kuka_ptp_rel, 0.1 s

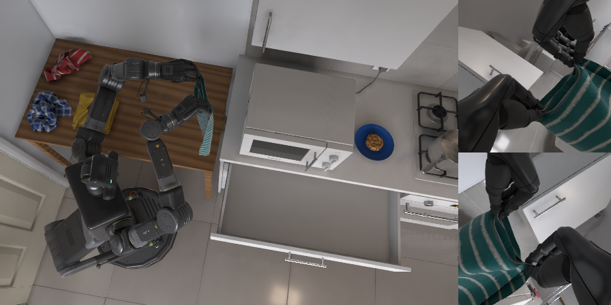R joints 146 12 -79 79 55 -80 44, 553 29 1358, 75 -14 -65, 65 35 68, 0, tips 16 41 124, 23 53 126, 3 46 124, -13 47 122, -28 49 109. L joints 129 37 -57 84 73 -65 7, 576 150 1360, 75 -15 -65, -48 55 -69, 0, tips 15 -44 125, 22 -54 127, 3 -50 126, -13 -47 122, -27 -49 109. Torso joints 178. Base. Camera 319 -478 2441, 20 27 -94, 88 -47 5

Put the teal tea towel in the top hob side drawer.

R: PTP_REL {A1 -0.03, A2 -0.40, A3 -0.09, A4 -0.40, A5 -0.05, A6 0.07, A7 -0.05}
L: PTP_REL {A1 -0.18, A2 0.26, A3 0.09, A4 -0.03, A5 0.16, A6 0.12, A7 -0.22}
SET_base({forward -12.1, left -17.3, turn_left -2.58})
